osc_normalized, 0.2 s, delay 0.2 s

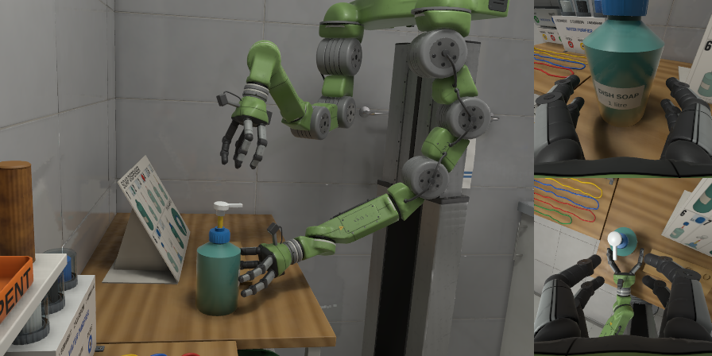R 524 61 1119, 30 18 -94, 5 -98 -17, 60, tips 18 -38 147, 18 38 147, -18 38 147, -18 -38 147. L 547 98 856, 98 2 -21, 2 -100 0, 121, tips 18 68 146, 18 -69 147, -18 -69 147, -18 69 147. Base. Camera 991 1092 1308, -46 -87 -20, -89 46 5

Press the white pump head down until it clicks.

[-0.003, 0.000, 0.001, 0.000, 0.000, 0.000, 0.05, 0.000, 0.000, 0.000, 0.000, 0.000, 0.000, 0.000, 0.000, 0.000, 0.000, 0.000, 0.000, -0.153, -0.004, 0.117, 0.000, 0.000, 0.000, -0.92, 0.000, 0.000, 0.000, 0.000, 0.000, 0.000, 0.000, 0.000, 0.000, 0.000, 0.000, 0.000, 0.000, 0.000, 0.000]
